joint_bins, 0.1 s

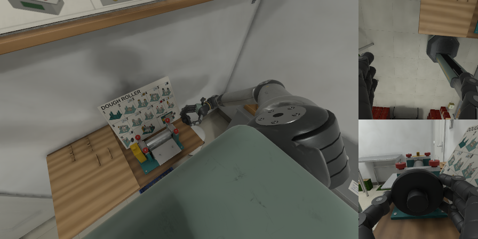R joints 40 61 -91 60 6 91 134, 427 -327 141, 0 100 -1, 100 0 0, 72, tips 0 -46 144, 23 38 147, 0 44 147, -23 37 147. L joints 21 146 -8 115 -83 57 -166, 294 468 578, 0 -2 -100, 0 -100 2, 126, tips 0 76 145, 23 -74 147, 0 -74 147, -23 -74 147. Torso joints 934. Base. Head -36 56. Camera 110 -43 768, 45 -32 -83, -59 -81 0

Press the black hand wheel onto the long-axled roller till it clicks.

124 116 129 109 127 134 124 117 128 128 128 128 128 128 128 128 128 128 128 128 128 128 128 128 128 128 128 255 128 128 128 128 128 128 128 128 128 128 128 128 128 128 128 128 128 128
